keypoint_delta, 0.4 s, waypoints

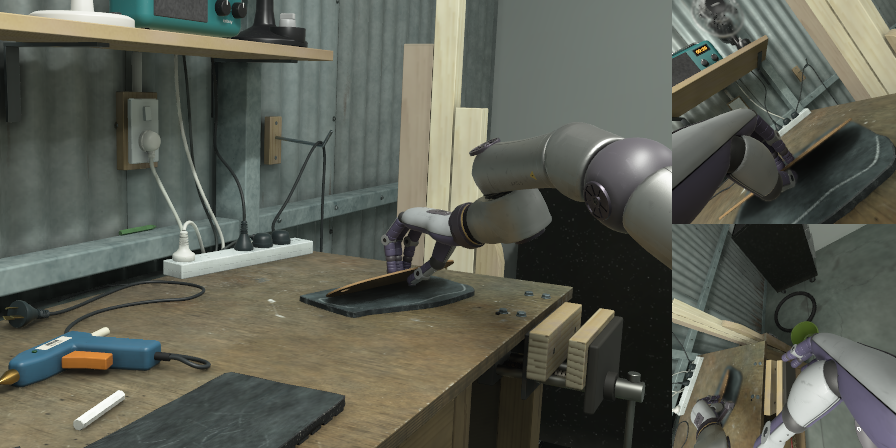R 528 84 1102, -90 42 14, 39 61 69, 106, tips 16 -12 136, 28 115 137, 6 116 138, -18 116 134. L 121 274 1261, -34 85 41, 54 53 -65, 8, tips 17 -36 136, 23 -61 138, 6 -59 136, -12 -58 132. Camera 322, 0 16 99, 100 -3 0

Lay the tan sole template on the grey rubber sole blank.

R500500500 L497511503520515476494495509t500510501i501488500m500487502r499487501
